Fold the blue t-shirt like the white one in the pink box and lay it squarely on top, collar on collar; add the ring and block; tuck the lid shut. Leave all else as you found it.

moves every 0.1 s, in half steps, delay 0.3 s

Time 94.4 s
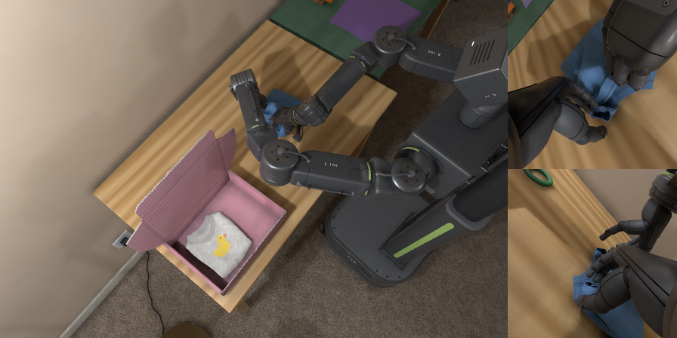C567 R511772398501600500414501550030t513518604i518561605m503561605r489561602l477562592e588716435 L488771411478592468448462424029t512482604i518439605m503439605r489439602l477438592e508711340

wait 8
R506480499 L502492499
R508462498 L502484499502500499500e502488499
R513450500 L504476500e502484499
R517450503 L507472501504500498500e502480499
R527454509500498500500 L508470503505500497500
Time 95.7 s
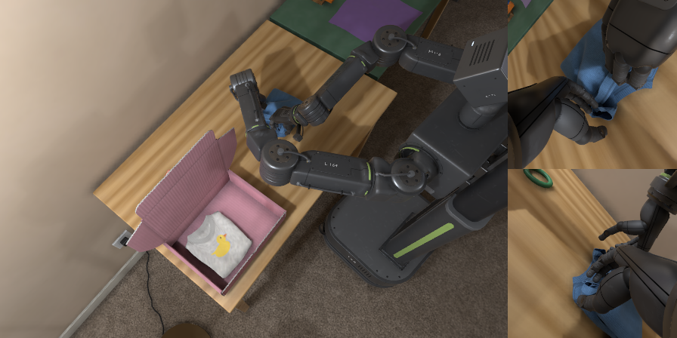C567 R511768398500600500414500550030t513518604i518561605m503561605r489561602l477562592e589714436 L488769411479593469448462424029t512482604i518439605m503439605r489439602l477438592e508711340

R537460515500496500500 L508470503505500497500
R550466529500494500500 L509472504506500495500
R562468539500494500500e542456557 L512474505508500494500
R576472549500494500500e556436564 L516476505512502492500
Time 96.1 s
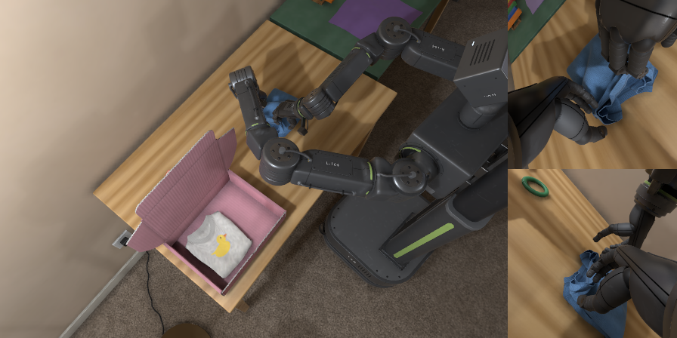C567 R516761400500600500413500549030t513518604i518561605m503561605r489561602l477562592e591709440 L489764412480594471447465422029t512482604i518439605m503439605r489439602l477438592e508707338

R584476556500494500500e565418559 L521476505513502491500
R586482560499494498500e573424557 L523476506513502491500
R583486559499492498500e575446556 L527478509512502492500
R578490557499490498500 L530480512512502492500
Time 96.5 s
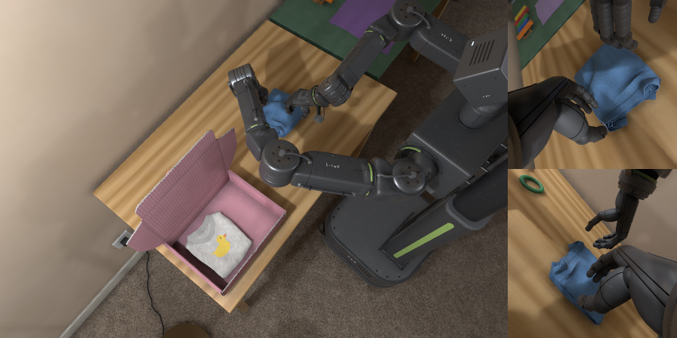C567 R527756407499600500411499546030t513518604i518561605m503561605r489561602l477562592e600699451 L491761413484596477445472421029t512482604i518439605m503439605r489439602l477438592e508707336

R572492556499488498500 L531482513512502492500
R566494552501488497500 L533486513512502492500
R561494550501488497500 L533488513512500492500
R555496547502490499500 L533492513510500493500
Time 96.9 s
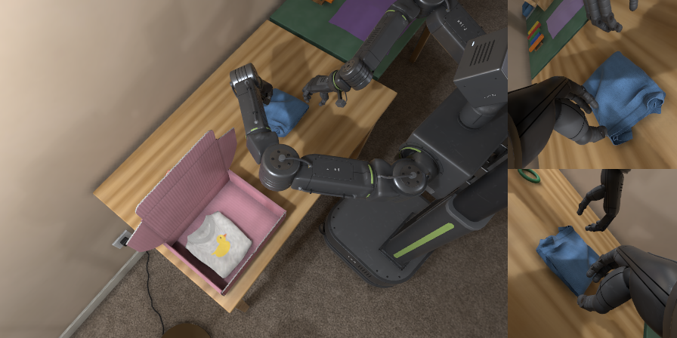C567 R541754417499600500409500541030t513518604i518561605m503561605r489561602l477562592e614692461 L496757415489598485443481420029t512482604i518439605m503439605r489439602l477438592e508707334

R551498544500490500500 L533492513510500493500
R546498538500492500500 L530494512508502494500
R538498532499492498500 L525496510506502495500e501498497
R523498520 L516498505
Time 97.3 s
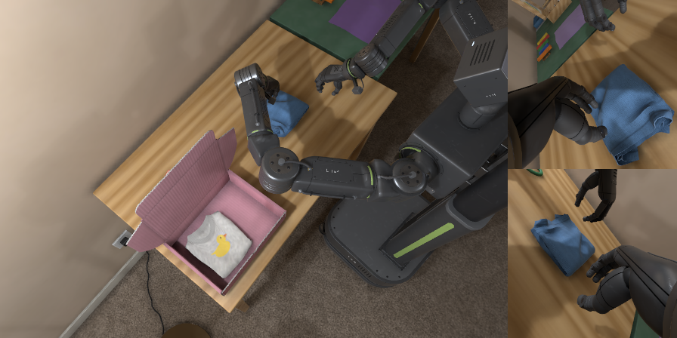C567 R551754426500600500406500534030t513518604i518561605m503561605r489561602l477562592e627692469 L502756418494599491442489419029t512482604i518439605m503439605r489439602l477438592e507708333

hold
R504500503500500500500 L504500500
hold
hold
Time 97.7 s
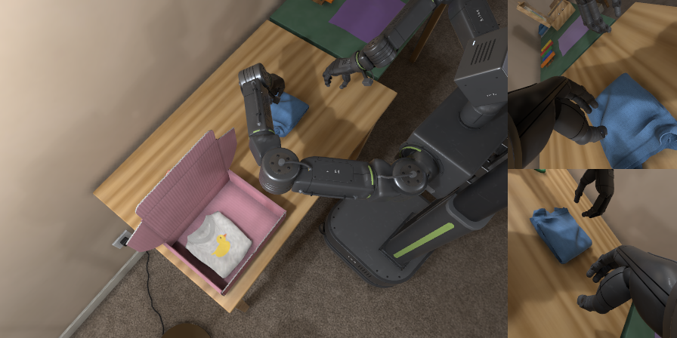C567 R556753430500600500405500531030t513518604i518561605m503561605r489561602l477562592e634692472 L505755419496600494441493419029t512482604i518439605m503439605r489439602l477438592e507708332

L506502499502500499500t500503500i500497500m500497500r500497500l500497500
L508506498
L512512496t500506500i500495500m500495500r500495500l500494500
L513514496502502499500t500503500i500498500m500498500r500498500l500498499
L513516496504502498500t500506500i500494500m500494500r500494500l500494499
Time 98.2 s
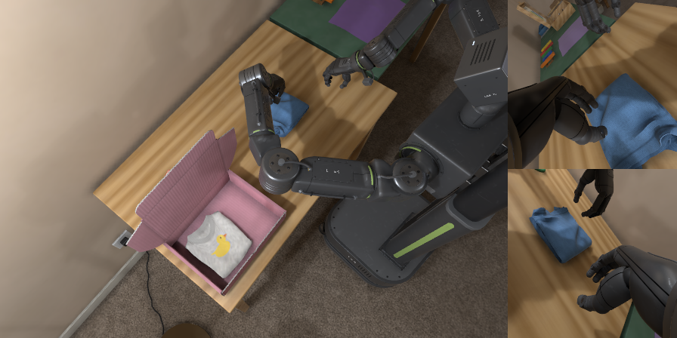C567 R556754431500600500405500531030t513518604i518561605m503561605r489561602l477562592e634692473 L506756419496600495441494419033t512484604i518437605m503437605r489437602l477436592e507708332

L513516496504502498500t500502500i500498500m500498500r500498500l500498500
L513520496504502498500t500507500i500494500m500493500r500494500l500493500
L513522496503502496500t501502500i500498500m500498500r500498500l500499500
L514524497503502496500t501507500i500493500m500494500r500493500l501497500
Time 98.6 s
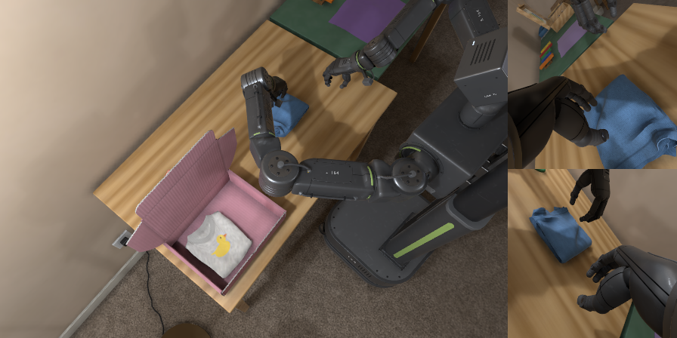C567 R556754431500600500405500531030t513518604i518561605m503561605r489561602l477562592e634692473 L508759419497600497440496420044t512489604i518432605m503432605r489432602l477430592e507710331

L513524498504502498500t500502500i500498500m500498500r500498500l500499500
L510524497504502498500t500507500i500494500m500493500r500493500l500496499
L508526498504502498500t500502500i500498500m500498500r500498500
L506526499t500507500i500493500m500493500r500493500l500493497
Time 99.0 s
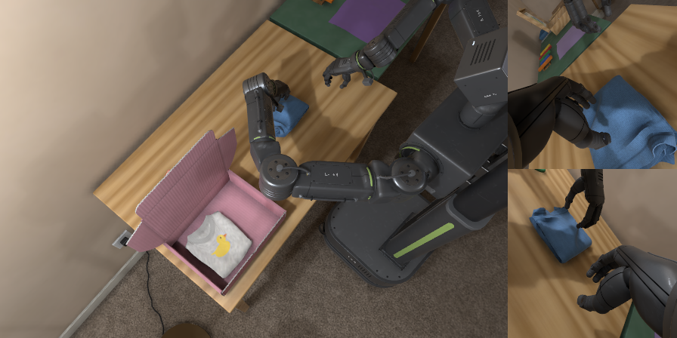C567 R556754431500600500405500531030t513518604i518561605m503561605r489561602l477562592e634692473 L510763418499600498439498421053t513494604i518427606m503428605r489427603l477426592e507713329

L505526497t500503500i500498500m500498500r500498500l500497499
L504524498t500507500i500493500m500493500r500493500l500495498
L504524498t500503500i500497500m500497500r500497500
L503524501t500507499i500493499m500493500r500493499l500494497
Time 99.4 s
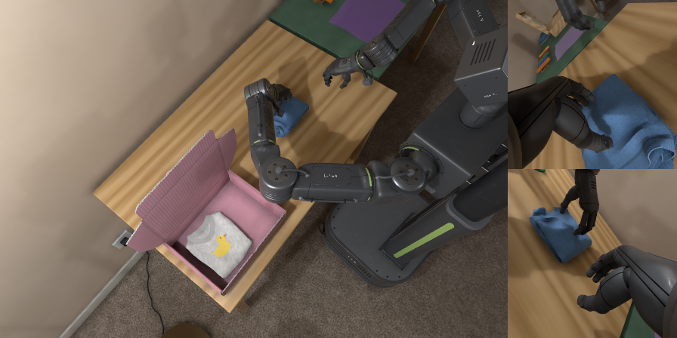C567 R556754431500600500405500531030t513518604i518561605m503561605r489561602l477562592e634692473 L511768418500600500438500421065t513499604i518422606m503422605r489421603l477421590e507715329

L503522501m500494500
L503520501e500504504
L502518499t500502500e500502504
L502516499
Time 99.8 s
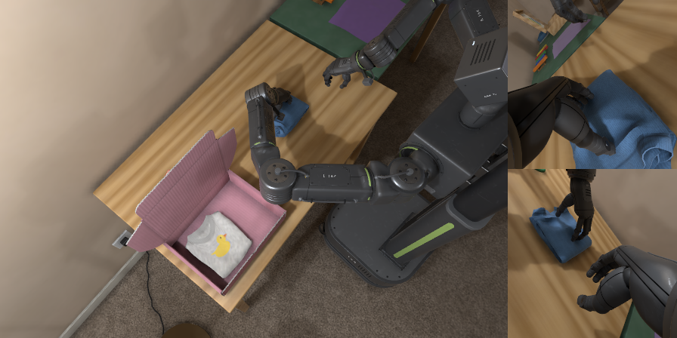C567 R556754431500600500405500531030t513518604i518561605m503561605r489561602l477562592e634692473 L511773418500600500438500421080t513507604i518414605m503414605r489414602l477415587e507717329

L502514499
hold
L503504501
Li499500500
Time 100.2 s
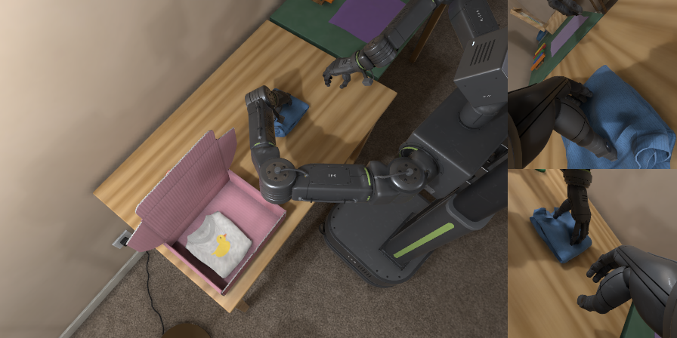C567 R556754431500600500405500531030t513518604i518561605m503561605r489561602l477562592e634692472 L511776418500600500438500421080t512509604i518413605m503413605r489413602l477414587e507718330

Lm501500500
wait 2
R502500504 L504502500500494500500
R502500508 L507502501500488500500
R501500511500498500500 L510500502498484501500
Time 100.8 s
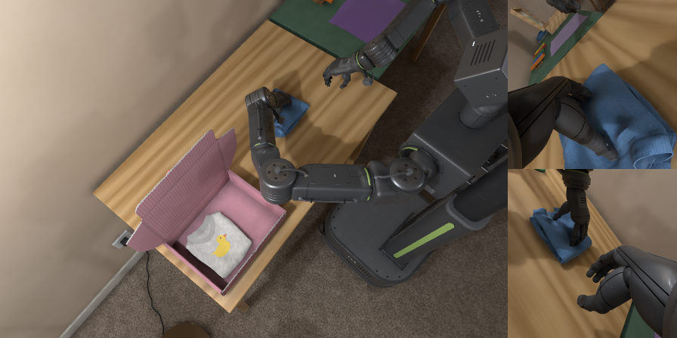C567 R556754431500600500405500531030t513518604i518561605m503561605r489561602l477562592e634692472 L511777418500600500439500421080t512509604i517413605m504413605r489413602l477414587e507718330

R502500513 L511500504498480501500
R503500514 L513500503498478501500i500501500
R502500517 L513500503500476500500i500502500m499500500
R502500517500498500500 L513500504500474500500i500502500
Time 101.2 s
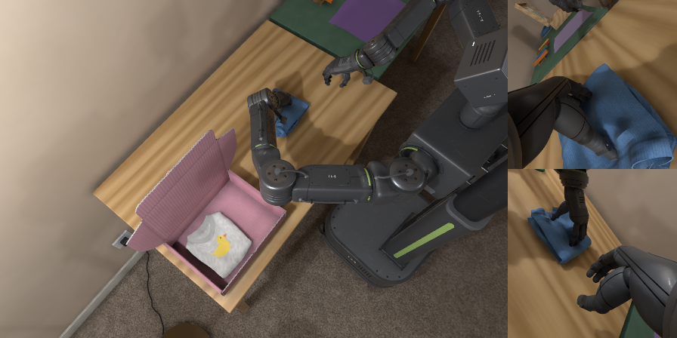C567 R556754433500600500405500530030t513518604i518561605m503561605r489561602l477562592e635693473 L512777419500600500447500415080t512509604i517413605m504413605r489413602l477414587e507717329

R500502518 L516500505500472500500i500503501m499499500
R501502520500498500500 L516502505500470500500i500503501
R499502521501498502500 L518500504500468500500i500504501e501474502
R500500522501498502500 L518500504498466501500i500504501m500498500e501474506
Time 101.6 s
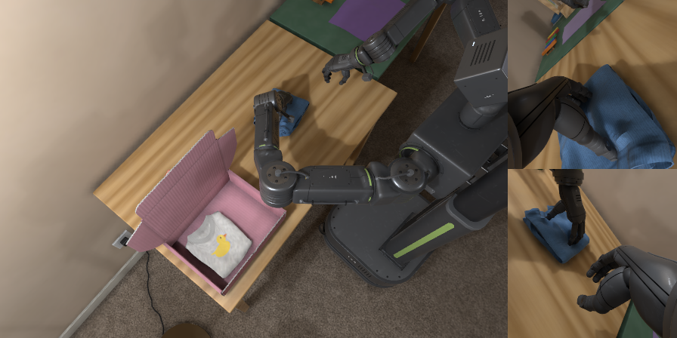C567 R556754436500600500404500529030t513518604i518561605m503561605r489561602l477562592e637694474 L515777419500600501462501408080t512509604i517416605m503413605r489413602l477414587e507716327

R500500522500496500500 L518500504498466501500i500504501e501476506
R500502522 L520502504498464501500i501504501
R498502523500498500500 L520502504498464501500
R498502523500498500500 L521502503498462501500
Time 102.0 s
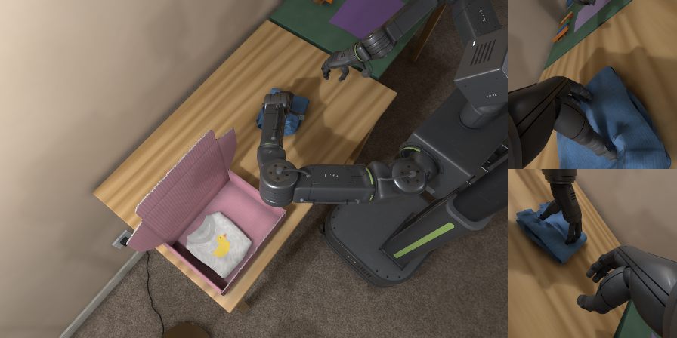C567 R555754440500600500404500528030t513518604i518561605m503561605r489561602l477562592e639694475 L517777420500600500482500402080t512509604i517420606m503413605r489413602l477414587e507712327

R498502523500496500500 L522502504498462501500
R496502524 L522502504500462500500
R496502524 L524502504500462500500
R496502524501498502500 L524502504500462500500
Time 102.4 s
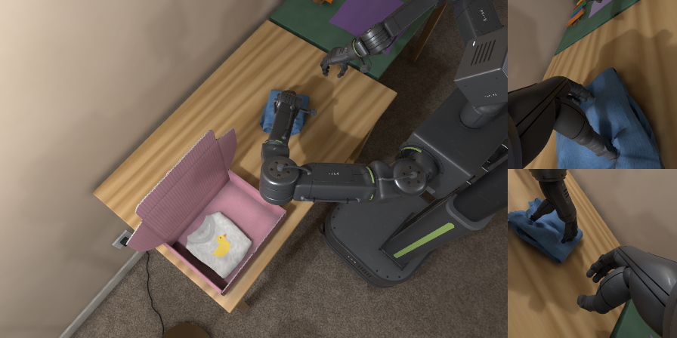C567 R555755443500600500403501526030t513518604i518561605m503561605r489561602l477562592e641695476 L520776421500600500502500400079t512509604i517421606m503412605r489413602l477414587e507710327

R498502523501496502500 L523502502498462501500
R498502523 L523502502498462501500e500504527
R498502523500496500500e505500502 L523502502498462501500e502502530
R496502524 L523502502500464500500e502502535
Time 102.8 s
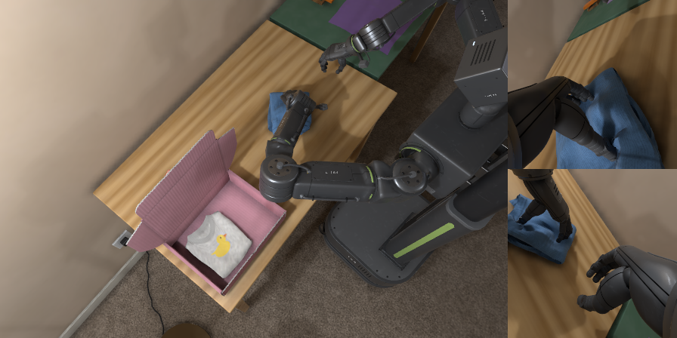C567 R554755448500600500403500524030t513518604i518561605m503561605r489561602l477562592e643697476 L524776422500600501528501404080t512509604i517421606m503412605r489413602l477414587e507711330

R496502522500496500500 L523502502500464500500t501500500
R496502520500496500500 L524502499500466500500
R496502520 L524502499497466499500m500501500
R496502518500496500500 L522502500497468499500i500503501
